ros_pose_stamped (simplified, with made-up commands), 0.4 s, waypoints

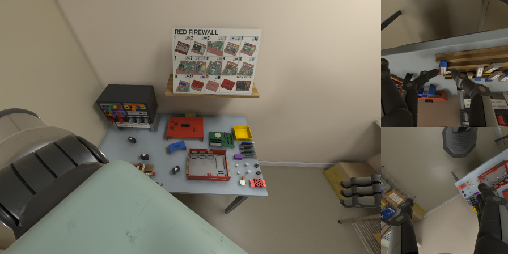R 384 -271 1329, 0 0 -100, 0 100 0, 126, tips 0 -75 145, 23 74 147, 0 74 147, -23 74 147. L 185 394 908, 49 13 -86, -26 96 -1, 25, tips 0 22 145, 23 -103 129, 0 -20 146, -23 -102 129. Base. Camera 117 44 1657, 54 36 -76, 56 -83 0
right_pose: {position: {x: 0.3839, y: -0.2707, z: 1.3291}, orientation: {x: 0.000, y: -1.000, z: 0.000, w: 0.002}}
right_gripper: {position: 0.1261}
right_thumb: {thumb_x: 0.0000, thumb_y: -0.0753, thumb_z: 0.1451}
right_index: {index_x: 0.0230, index_y: 0.0736, index_z: 0.1467}
right_middle: {middle_x: 0.0000, middle_y: 0.0736, middle_z: 0.1467}
right_ring: {ring_x: -0.0230, ring_y: 0.0736, ring_z: 0.1467}
left_pose: {position: {x: 0.1846, y: 0.3939, z: 0.9084}, orientation: {x: -0.130, y: 0.957, z: 0.032, w: 0.259}}
left_gripper: {position: 0.0248}
left_thumb: {thumb_x: 0.0000, thumb_y: 0.0225, thumb_z: 0.1449}
left_index: {index_x: 0.0230, index_y: -0.1027, index_z: 0.1287}
left_middle: {middle_x: 0.0000, middle_y: -0.0201, middle_z: 0.1463}
left_ring: {ring_x: -0.0230, ring_y: -0.1024, ring_z: 0.1291}
base: {forward: 0.0000, left: 0.0000, turn_left: 0.000}

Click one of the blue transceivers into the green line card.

right_pose: {position: {x: 0.3836, y: -0.2710, z: 1.3291}, orientation: {x: 0.000, y: -1.000, z: 0.001, w: 0.003}}
left_pose: {position: {x: 0.1797, y: 0.3895, z: 0.8946}, orientation: {x: -0.145, y: 0.955, z: 0.040, w: 0.256}}
left_thumb: {thumb_x: 0.0000, thumb_y: 0.0226, thumb_z: 0.1448}
left_index: {index_x: 0.0230, index_y: -0.1028, index_z: 0.1286}
left_ring: {ring_x: -0.0230, ring_y: -0.1025, ring_z: 0.1290}
base: {forward: -0.0001, left: 0.0000, turn_left: 0.000}
